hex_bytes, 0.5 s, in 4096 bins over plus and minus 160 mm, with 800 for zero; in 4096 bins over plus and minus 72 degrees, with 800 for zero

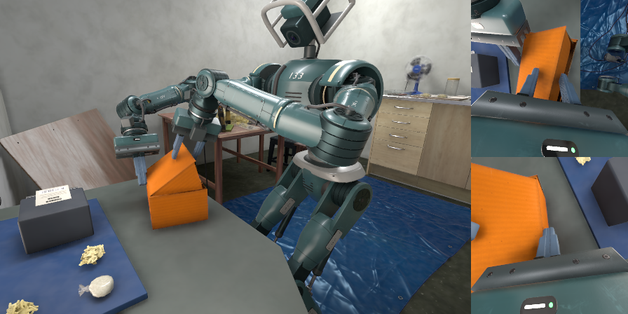R -241 277 651, 24 82 -52, -91 0 -42, 0. L -133 216 677, -39 89 22, 89 31 34, 41. Base. Camera 358, 0 31 95, 100 -1 0

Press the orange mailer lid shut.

800800800800800800FFF7D288F87684C80181FA12800800800
